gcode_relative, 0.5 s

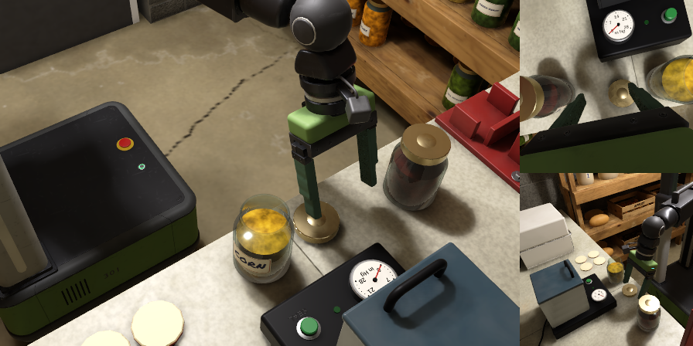R 227 -744 60, 1 -34 -94, -100 0 -1, 90. Camera -189 -1098 759, 38 50 -78, 82 -57 3

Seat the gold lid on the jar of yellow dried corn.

G91 G1 X-14.5 Y4.2 Z-0.1 A0.0 B-0.1 C-17.7 S90.0
